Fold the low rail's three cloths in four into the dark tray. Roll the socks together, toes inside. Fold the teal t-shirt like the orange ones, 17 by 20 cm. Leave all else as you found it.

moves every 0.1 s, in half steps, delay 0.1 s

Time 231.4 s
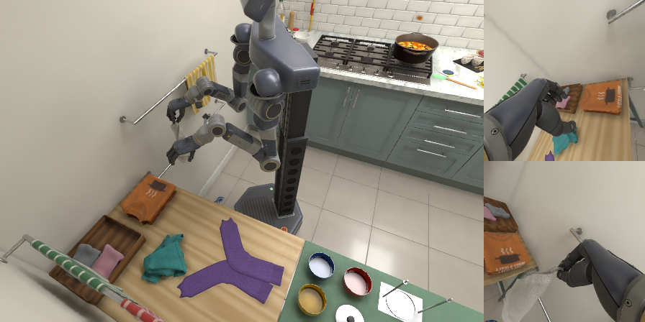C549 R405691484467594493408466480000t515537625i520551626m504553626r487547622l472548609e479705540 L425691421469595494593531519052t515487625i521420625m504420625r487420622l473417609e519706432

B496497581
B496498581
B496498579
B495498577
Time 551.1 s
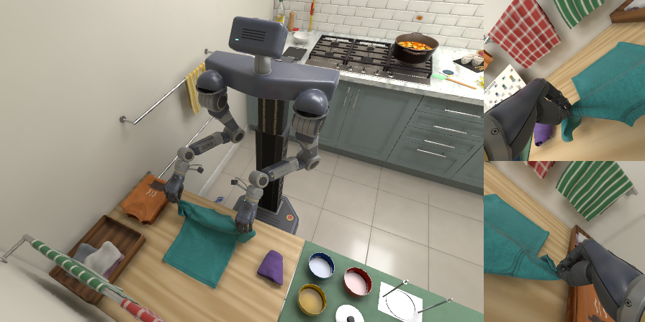C549 R404754411488597477457474413000t515539625i523549625m504548625r487547622l472549609e475724498 L483753373489597477543526587000t515461625i521448626m504449625r487453622l472451609e566726448

hold
hold
hold
hold
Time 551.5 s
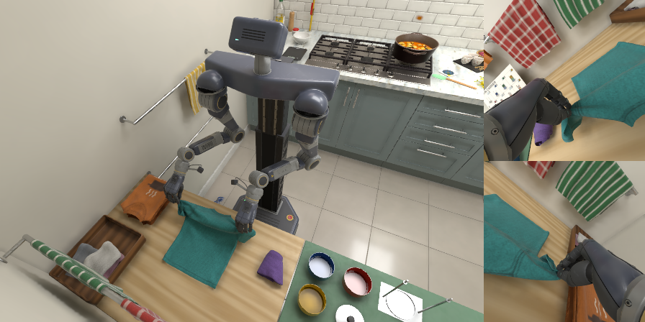C549 R404754411488597477457474413000t515539625i523549625m504548625r487547622l472549609e475724498 L483753373489597477543525587000t515461625i521448626m504449625r487453622l472451609e566726448

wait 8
R504504507 L504504507
R508508517 L509510515e505494520
R509510521502500499500 L510510519
R507510520 L510510517502500500500
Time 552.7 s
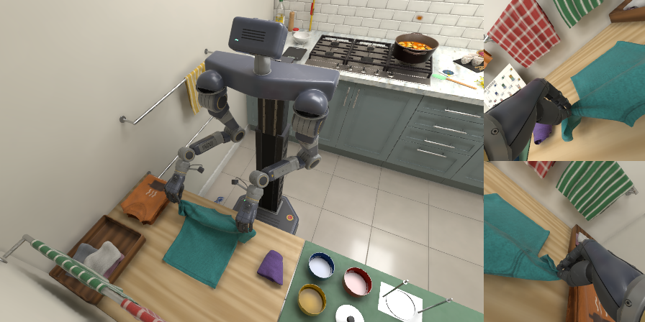C549 R405755413489597477457474413000t515539625i523549625m504548625r487547622l472549609e476723500 L483755374489597477543525587000t515461625i521448626m504449625r487453622l472451609e567725450

R508510518 L508510517
R508512518502500499500 L508512517
R508510517 L508512517500500498500
R508510517 L510512517
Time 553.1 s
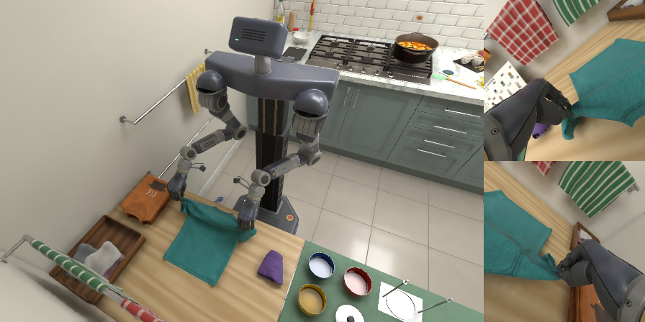C549 R406757417490597478457476413000t515539625i523549625m504548625r487547622l472549609e478722503 L485757378489597478543525587000t515461625i521448626m504449625r487453622l472451609e569724453

R508510518502500500500 L510510517502500499500
R510512519 L510510517
R510514519502500499500 L510514517
R510516519 L510516519502500500500
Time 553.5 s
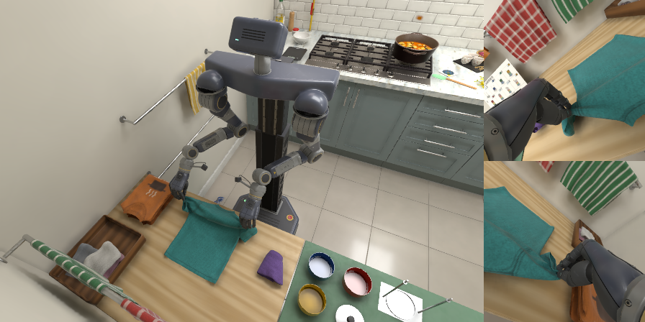C549 R408760421490597479457477413000t515539625i523549625m504548625r487547622l472549609e480720506 L487760382490597479543523587000t515461625i521448626m504449625r487453622l472451609e571722456

R510516519 L510516519
R508516518 L510516517
R508516518502500500500 L512518518500500498500
R508514518 L510516517502500499500
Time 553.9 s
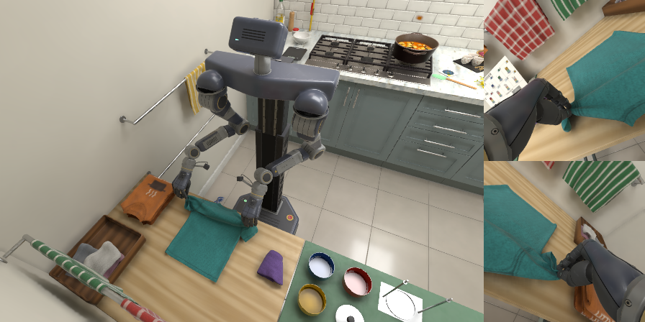C549 R410764425490598480457478413000t515539625i523549625m504548625r487547622l472549609e482718509 L489764386490597480543522588000t515461625i521448626m504449625r487453622l472451609e573720460

R505508512 L505510512
hold
R502500500500500498500
hold
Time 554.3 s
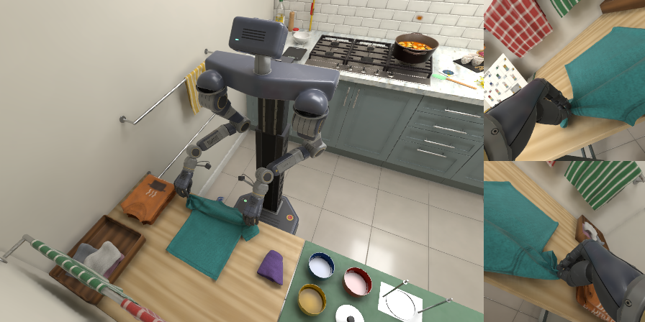C549 R411766427490598481457479412000t515539625i523549625m504548625r487547622l472549609e483716511 L490766388490598481543521588000t515461625i521448626m504449625r487453622l472451609e574719461

hold
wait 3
R500504500 L503504503
R500510500502500500500 L506510508500500498500
R502512500 L510512511
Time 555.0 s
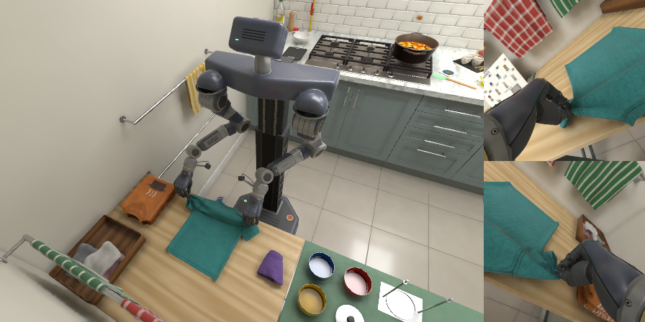C549 R411766427491598481457479412000t515539625i523549625m504548625r487547622l472549609e483716510 L490766388490598481543521588000t515461625i521448626m504449625r487453622l472451609e574719462

R502512500502500499500 L510512511502500499500
R502512500 L508512510
R500512500 L508512510502500499500
R500512502502500500500 L508512510
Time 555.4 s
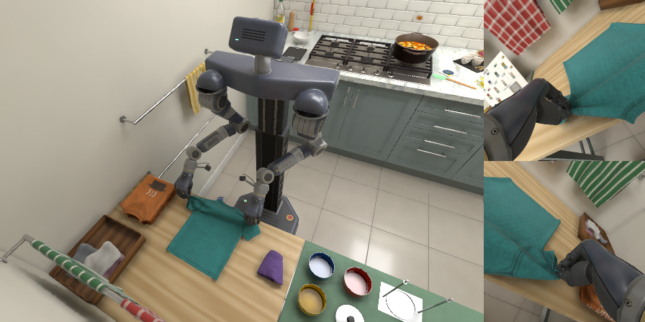C549 R411769427492598483456481412000t515539625i523549625m504548625r487547622l472549609e483717510 L492769390492598482543519588000t515461625i521448626m504449625r487453622l472451609e575718463

R500512502504500499500 L508512508502500499500
R500514498 L507514506502500499500
R500516494502500499500 L505516505504500499500
R498516493504500499500 L505518505505500497500
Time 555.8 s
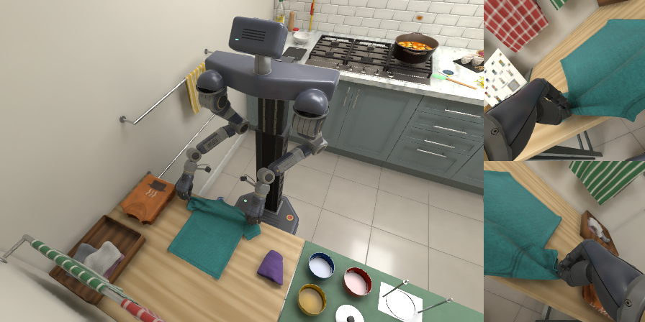C549 R411772427492599485456483412000t515539625i523550625m504548625r487547622l472549609e482718509 L493772392493598484544517588000t515461625i521448626m504449625r487453622l472451609e576717464

R497514495504500499500 L505516505
R499508498 L503508503502500499500
hold
R500500500
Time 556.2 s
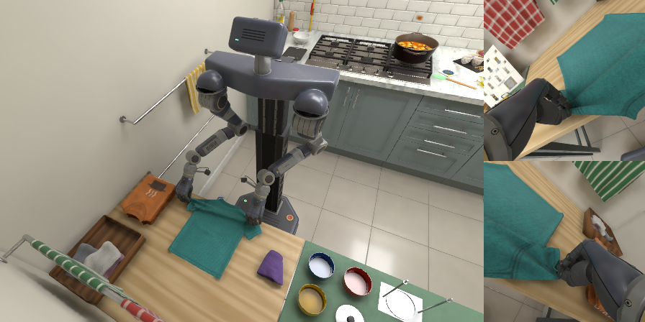C549 R410775426493599487456486411000t515539625i523550625m504548625r487547622l472549609e481719507 L494775393494599487544514589000t515461625i521448626m504449625r487453622l472451609e576717464

hold
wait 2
R502498500t503526489i497486494m501495497r500502500l500502501 Lt503473488i498515494m500505497r500497500l499498501
R502496500t501508495i499503500m500508499r500507500l498511502 L500498502t501492496i500499499m500493500r500489501l498490501
Rt500487500i499518501m500520501r499524501l499523501 L500496502t501513499i501485500m500482500r498474502l499478501
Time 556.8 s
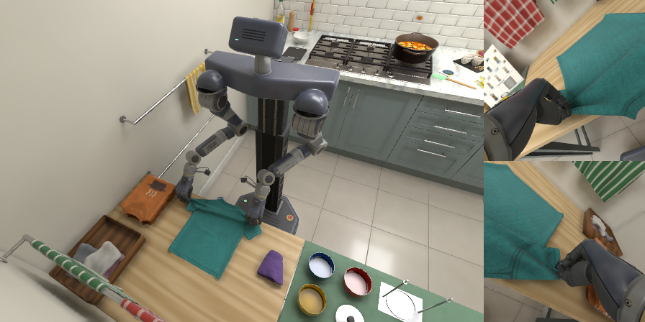C549 R410775426493599487456485411000t515539625i523550626m504549625r487548622l472551610e481719507 L494775393494599487544514589000t514461625i520447626m504449625r487451622l472449610e576717464

R500496502t500478500i499521500m500524501r499525500l501524499 L502496500t501522500i501483499m500479500r499473501l500477500
R500494502t500477501i499518499m500515500r500518500l502515498 L502496500t500523501i500480499m500484500r501483499l501485499
R502494500t500489500i499511499m500509499r501508499l502507499 Lt500512500i500488499m500491500r502495498l502493499
R502496500 L500496502t500503500i500495500m500497500l501496499
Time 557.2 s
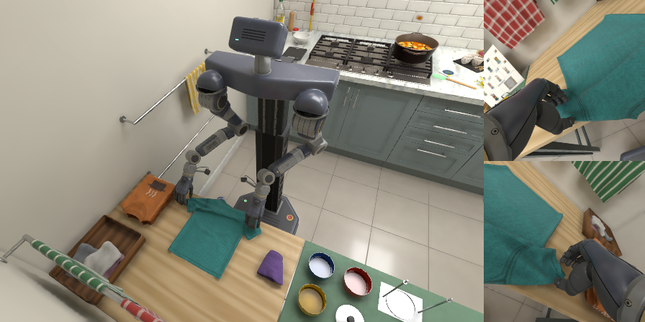C549 R410774426493599487456485411038t515519624i521572626m504572625r487574622l472575609e481719507 L494774393494599487544514589039t515480624i521427625m504427625r487424623l472426610e576717464

R502496500i500502500l500502500
L500496500
R502496500 L502496500
L502494500
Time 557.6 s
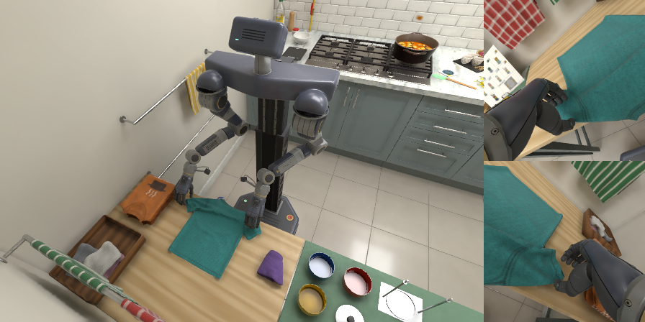C549 R410774426493599487456485411042t515518624i521575625m504575625r488576622l472578609e481719507 L494774393494599487544514589042t515482624i521425625m504425625r488425622l472422609e576717464

R500494500 L502494500
R500486500 L500486498
R500476500 L500478498
R500472500 L499474496
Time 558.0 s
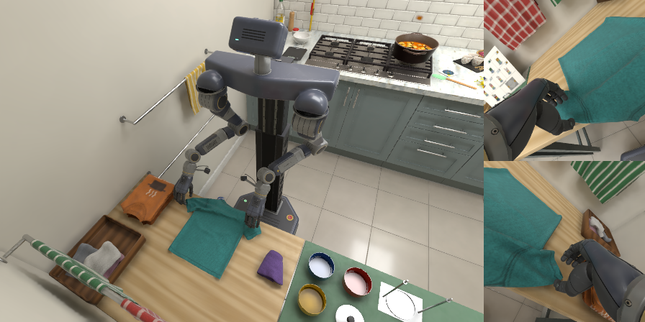C549 R410771426493599487456485411042t515518624i521575625m504575625r488576622l472578609e481719507 L494771393494599487544514589042t515482624i521425625m504425625r488425622l472422609e576717464

R498472500 L501472496
R499472498 L501472496
R499472498 L501474496
R500474500 L500472494
